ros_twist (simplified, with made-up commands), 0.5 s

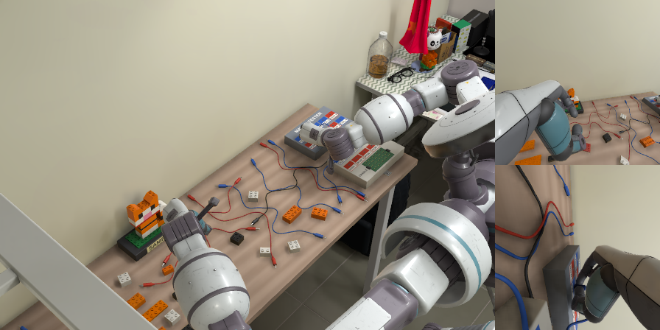R 769 -327 50, 27 -77 -58, 96 26 10, 0, tips 23 45 133, 27 70 136, 8 56 78. L 637 398 278, 0 -58 -82, -100 0 0, 8, tips 25 -38 133, 26 -78 135, 9 -54 93. Camera -244 1157 1560, 50 -54 -68, -74 -67 -1

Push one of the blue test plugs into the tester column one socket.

right_twist: {linear: {x: -0.001, y: 0.000, z: -0.008}, angular: {x: 0.00, y: 0.00, z: 0.00}}
right_gripper: {position: 0.000}
right_thumb: {thumb_x: 0.002, thumb_y: 0.008, thumb_z: -0.004}
right_index: {index_x: 0.002, index_y: -0.007, index_z: -0.004}
right_middle: {middle_x: 0.000, middle_y: 0.000, middle_z: 0.000}
left_twist: {linear: {x: 0.000, y: 0.000, z: 0.000}, angular: {x: 0.00, y: 0.00, z: 0.00}}
left_gripper: {position: 0.008}
left_thumb: {thumb_x: 0.000, thumb_y: 0.000, thumb_z: 0.000}
left_index: {index_x: 0.000, index_y: 0.000, index_z: 0.000}
left_middle: {middle_x: 0.000, middle_y: 0.000, middle_z: 0.000}
